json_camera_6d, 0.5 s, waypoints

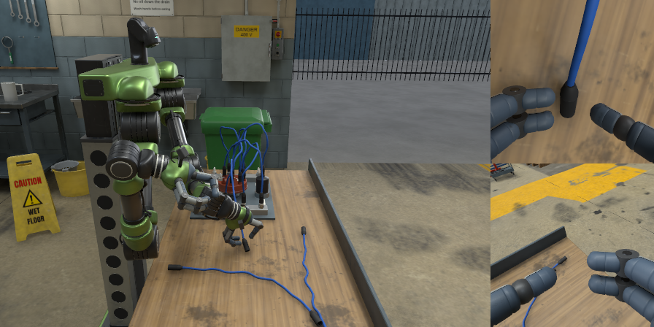R -74 88 863, 79 55 -27, -52 37 -76, 26, tips 0 -22 129, 12 21 130, -12 21 131. L 0 266 1273, 19 77 61, 95 -30 9, 29, tips 0 24 130, 12 -23 130, -12 -23 130. Base. Camera 750, 1 -93 -36
{"right": {"position": [-0.074, 0.088, 0.863], "rotation": [0.317, -0.747, -0.584, -0.525, 0.375, -0.764], "gripper": 0.026, "thumb": [0.000, -0.022, 0.129], "index": [0.012, 0.021, 0.130], "middle": [-0.012, 0.021, 0.131]}, "left": {"position": [0.000, 0.266, 1.273], "rotation": [-0.251, -0.568, 0.784, 0.950, -0.301, 0.086], "gripper": 0.029, "thumb": [0.000, 0.024, 0.130], "index": [0.012, -0.023, 0.130], "middle": [-0.012, -0.023, 0.130]}, "base": [0.000, 0.000, 0.000]}

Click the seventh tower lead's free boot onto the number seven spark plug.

{"right": {"position": [-0.074, 0.089, 0.863], "rotation": [0.317, -0.747, -0.584, -0.525, 0.375, -0.764], "gripper": 0.026, "thumb": [0.000, -0.022, 0.129], "index": [0.012, 0.021, 0.130], "middle": [-0.012, 0.021, 0.130]}, "left": {"position": [0.004, 0.282, 1.287], "rotation": [-0.243, -0.570, 0.785, 0.948, -0.312, 0.067], "gripper": 0.029, "thumb": [0.000, 0.024, 0.130], "index": [0.012, -0.023, 0.130], "middle": [-0.012, -0.023, 0.130]}, "base": [0.000, 0.000, 0.000]}
